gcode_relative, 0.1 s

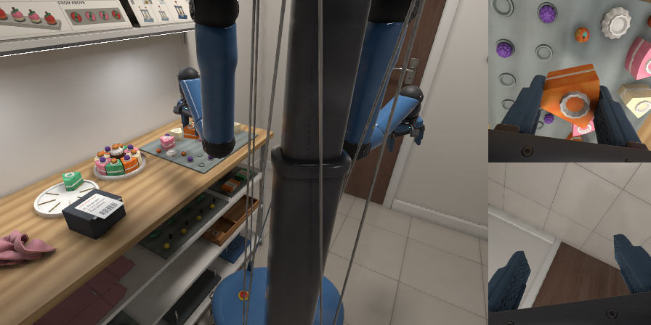R 281 -494 94, 21 -29 -93, 3 96 -29, 94. L 401 345 124, 17 6 -98, 57 81 14, 54. Base. Camera -695 181 603, 86 -4 -51, -5 -100 0

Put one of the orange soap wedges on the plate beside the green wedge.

T2 G91 G1 X-14.2 Y22.5 Z5.3 A1.3 B-0.2 C0.2 S46.3
